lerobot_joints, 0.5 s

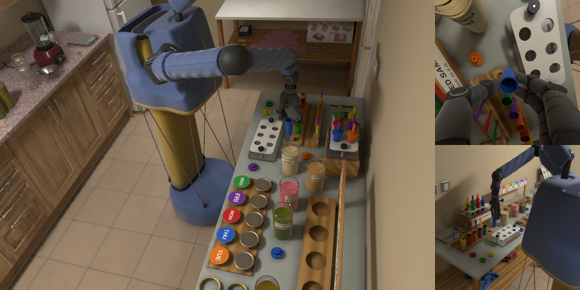R joints 115 17 -119 116 -61 13 17, 645 9 170, 0 0 -100, -98 20 0, 27, tips 0 -25 176, 15 24 178, -15 25 178. Torso joints 698. Base. Camera 1188 -1379 1397, -44 59 -68, 86 50 -11
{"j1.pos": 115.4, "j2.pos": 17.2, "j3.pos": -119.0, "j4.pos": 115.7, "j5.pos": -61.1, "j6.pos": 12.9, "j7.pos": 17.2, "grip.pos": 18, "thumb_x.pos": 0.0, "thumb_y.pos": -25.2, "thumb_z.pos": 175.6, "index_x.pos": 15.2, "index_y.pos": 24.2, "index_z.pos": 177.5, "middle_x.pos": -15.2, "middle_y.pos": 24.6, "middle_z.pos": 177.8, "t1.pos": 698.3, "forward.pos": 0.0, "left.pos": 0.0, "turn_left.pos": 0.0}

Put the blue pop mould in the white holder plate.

{"j1.pos": 118.7, "j2.pos": 25.5, "j3.pos": -119.5, "j4.pos": 130.2, "j5.pos": -61.9, "j6.pos": 10.2, "j7.pos": 21.9, "grip.pos": 8, "thumb_x.pos": 0.0, "thumb_y.pos": -13.3, "thumb_z.pos": 171.8, "index_x.pos": 15.2, "index_y.pos": 14.9, "index_z.pos": 174.9, "middle_x.pos": -15.2, "middle_y.pos": 15.4, "middle_z.pos": 175.1, "t1.pos": 697.3, "forward.pos": 0.0, "left.pos": 0.0, "turn_left.pos": 0.0}
